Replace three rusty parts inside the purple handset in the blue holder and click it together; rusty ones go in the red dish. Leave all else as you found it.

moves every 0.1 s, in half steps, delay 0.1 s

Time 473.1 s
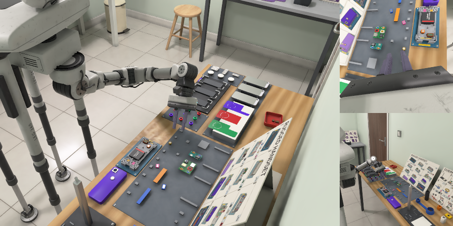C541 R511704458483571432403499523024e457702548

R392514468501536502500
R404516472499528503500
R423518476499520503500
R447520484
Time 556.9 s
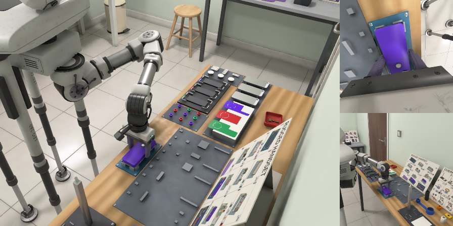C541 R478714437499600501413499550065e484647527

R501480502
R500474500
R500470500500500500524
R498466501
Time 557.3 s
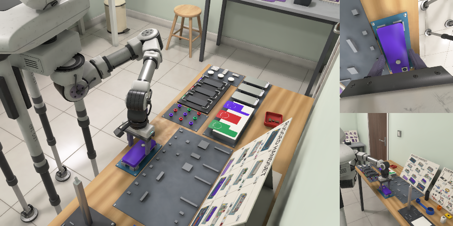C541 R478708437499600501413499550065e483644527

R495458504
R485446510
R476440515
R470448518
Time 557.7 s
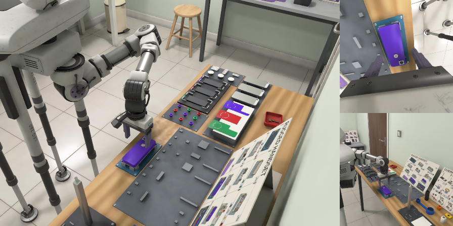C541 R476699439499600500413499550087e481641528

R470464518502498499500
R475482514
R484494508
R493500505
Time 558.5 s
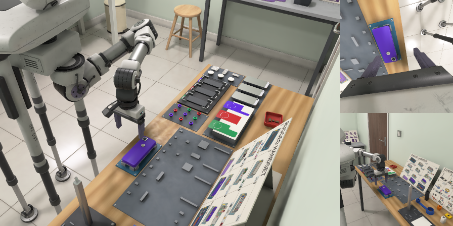C541 R470692442499600501413499549089e477637532

hold
hold
hold
hold
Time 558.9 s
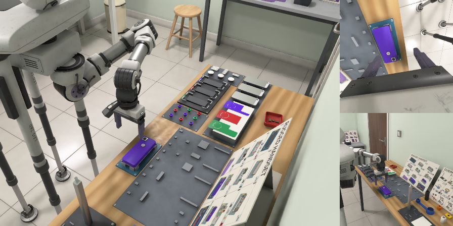C541 R470692442499600501413499549089e477637532

done
